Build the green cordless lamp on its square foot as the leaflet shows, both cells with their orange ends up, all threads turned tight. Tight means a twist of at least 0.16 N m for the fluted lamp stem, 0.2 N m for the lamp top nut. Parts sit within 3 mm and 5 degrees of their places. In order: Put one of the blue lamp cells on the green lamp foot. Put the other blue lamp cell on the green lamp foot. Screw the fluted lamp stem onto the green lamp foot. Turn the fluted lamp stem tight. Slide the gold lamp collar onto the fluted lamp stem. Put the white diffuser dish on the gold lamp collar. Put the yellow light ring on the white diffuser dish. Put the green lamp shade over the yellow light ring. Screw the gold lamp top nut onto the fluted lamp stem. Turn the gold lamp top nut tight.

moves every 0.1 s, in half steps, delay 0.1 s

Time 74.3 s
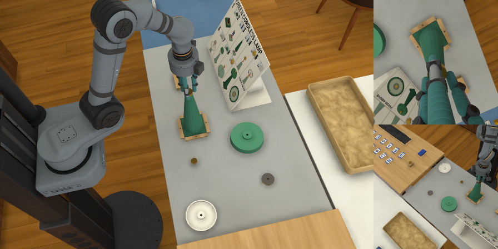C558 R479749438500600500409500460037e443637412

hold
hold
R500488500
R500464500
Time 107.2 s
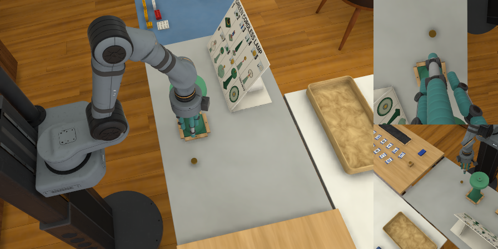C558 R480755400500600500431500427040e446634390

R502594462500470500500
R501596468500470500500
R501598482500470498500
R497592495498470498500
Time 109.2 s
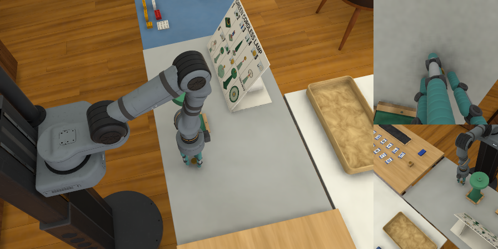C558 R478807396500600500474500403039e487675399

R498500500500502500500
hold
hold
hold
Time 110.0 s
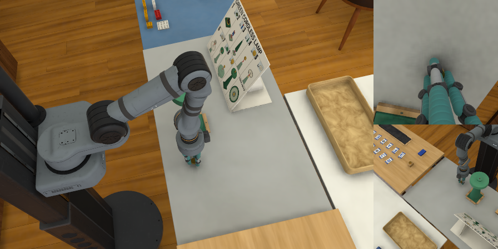C558 R478807396500600500474500404024e487675399

R501430506500476500500
R500420512500468500500
R500414516500462502500
R499414518500462502500
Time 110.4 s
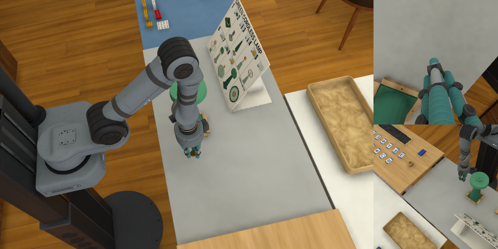C558 R479791397501600500493500400024e479661398

R501414522500462502500e424428480
R500416524500462500500
R500416524500462500500
R500416526500462502500
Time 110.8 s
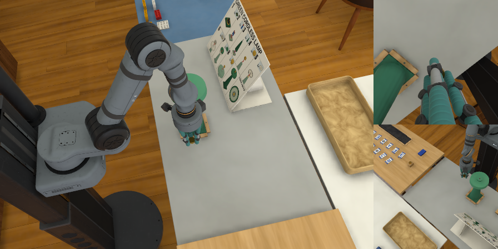C558 R479773402501600500521500402024e463645395

R500416526500462502500
R502416525500462502500
R500414524500462502500
R500414524500460502500
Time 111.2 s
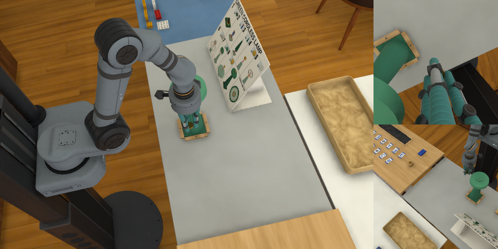C558 R479754407501600500548500412024e448635390

R500418528500460500500
R501420535500462500500
R498432550500462502500
R498450568500462502500
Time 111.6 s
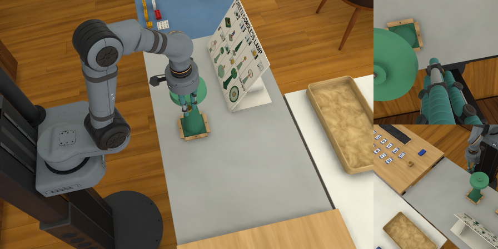C558 R479737414501600500571500429024e438632385

R500468583500462500500
R499484587500462500500
R498494579500466500500
R498502564502472500500
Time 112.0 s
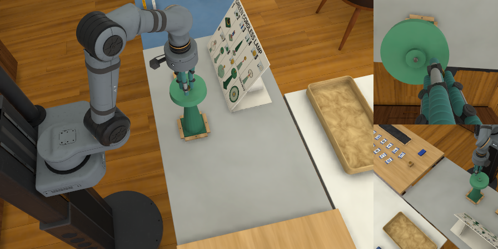C558 R479731431500600499588500452024e439633393

R500512540502482500500
R501518518
R501512504502498498500
R498504500
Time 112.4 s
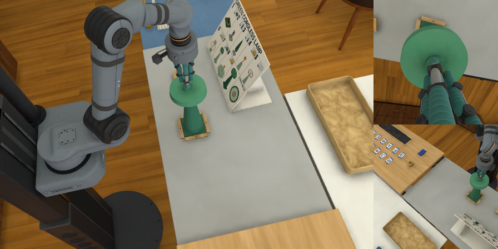C558 R479733438500600500592500462024e441635400

hold
R500500500
hold
R500502500
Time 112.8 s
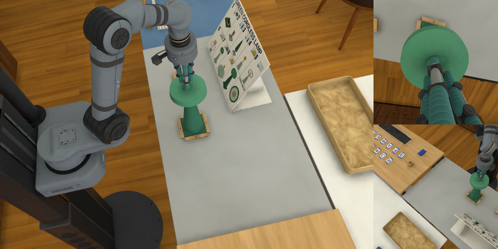C558 R479733438500600500592500462024e441635400

R498502500
R498506500
R500508500
R502508500
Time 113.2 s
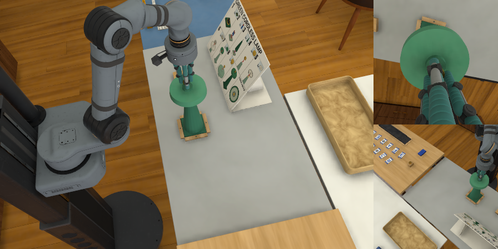C558 R479734438500600500592500462024e441635400

R500506500
R500504500
R500500500
hold
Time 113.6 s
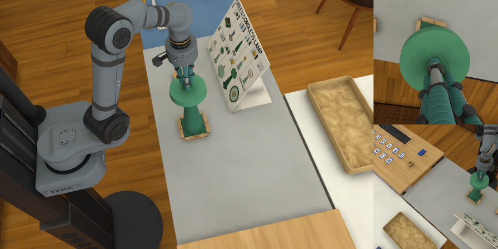C558 R479735438500600500592500462024e442635401

hold
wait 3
R498500500500512500500
R498500500500550500500
R500502500500586500500
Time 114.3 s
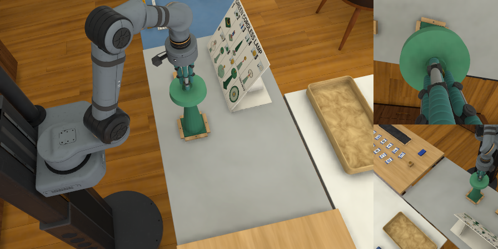C558 R479735438500600500589500454024e442635401

R500502500500600502500
R500502500500602500500
R500502500500602500500
R500504500500600500500
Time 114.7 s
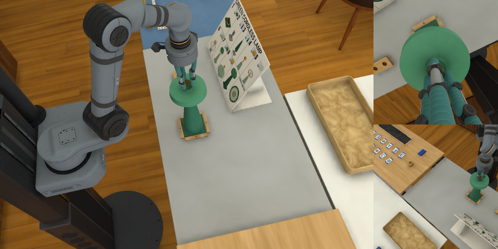C558 R479735438500600500535500406024e441634402

R500504500500602500500
R500502500500602502500
R500502500500600502500
R500502500500602500500
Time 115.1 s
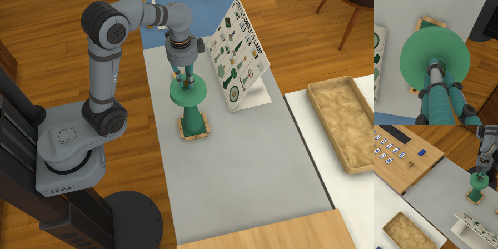C558 R479735438500600500461500408024e439634404

R500502500500602500500
R500502500500602500500
R502502500500602502500
R502502500500602502500
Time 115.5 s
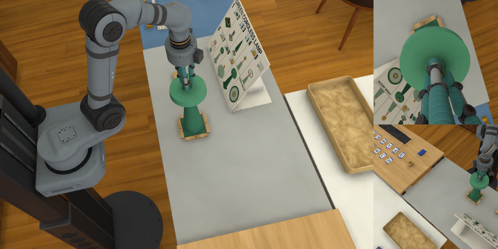C558 R479735438500600500408501460024e438634406

R500502500498602500500
R500502500498600500500
R502502500500602500500
R502502500500602500500
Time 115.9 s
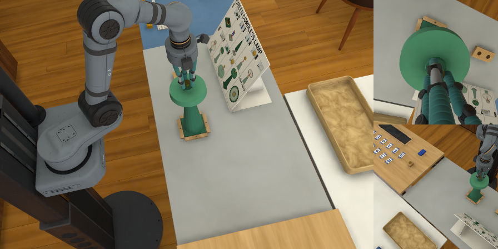C558 R479735438500600500406500535024e436634409

R502502500498586502500
R502502500500546502500
R500502500500514500500
hold
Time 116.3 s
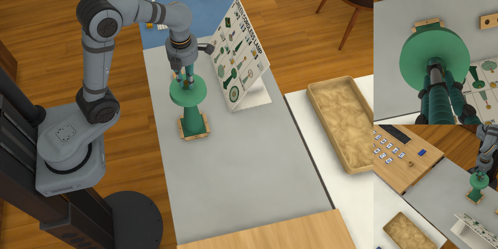C558 R479736438500600500434500575024e435634411

hold
R502502500500488500510
R502502500500472500500
R502502500500438500500
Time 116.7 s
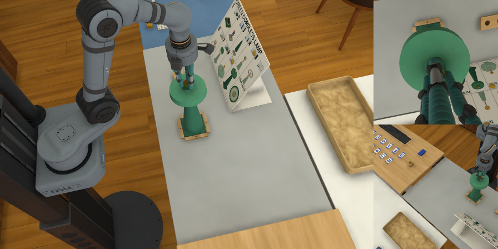C558 R479736438500600500430500572027e435634411

R500500500500410500500
R500500500500398500500
R500500500500396500500
R500500500500394500500
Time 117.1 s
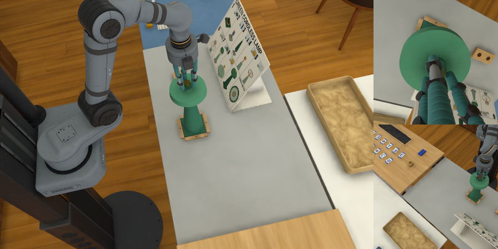C558 R479736438500600499401500514034e436634409

R500500498502394500500
R500500498502396500500
R500500500500396500500
R500500500500396500500
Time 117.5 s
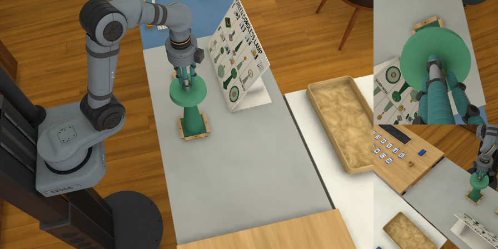C558 R479736438501600500420500439034e438634407

R500500502500396500500
R500500500502394500500
R500500500502394500500
R500500498500396500500
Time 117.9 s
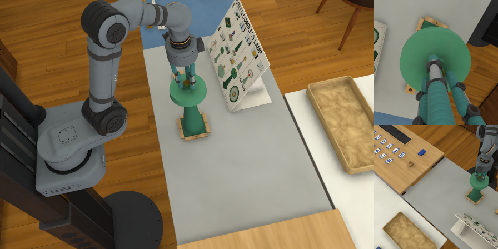C558 R479736438501600500487500401034e439634405

R500500500500396500500
R500500502500396502500
R500500500500396502500
R500500498500396500500
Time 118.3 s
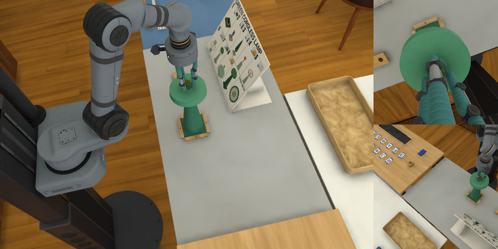C558 R479736438500600500561500421034e441634403

R500500500500394500500
R500500500500394500500
R500500500500394500500
R500500500502396500500
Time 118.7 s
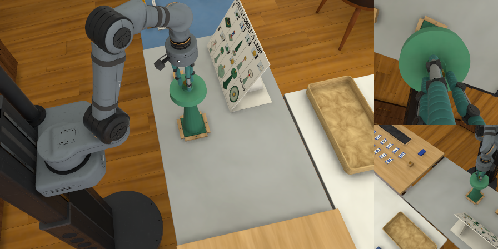C558 R479736438500600500599500488034e442635401

R500500500500396500500
R500500500500396500500
R500500500500394502500
R500500500500394502500
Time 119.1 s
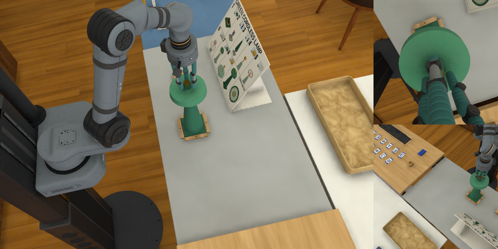C558 R479736438500600500579500562034e443636400

R500500500500396500500
R500500500500396500500
R500500500502404500483
hold
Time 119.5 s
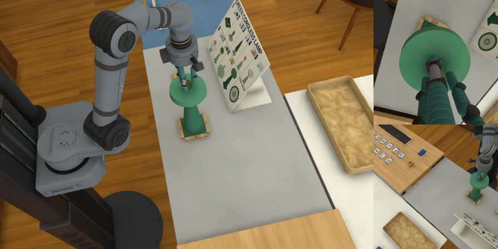C558 R479736438499600500512500599034e444637399

R500500500500506500500
R500500500500558500500
R500500500500592500500
R500500500498606500500
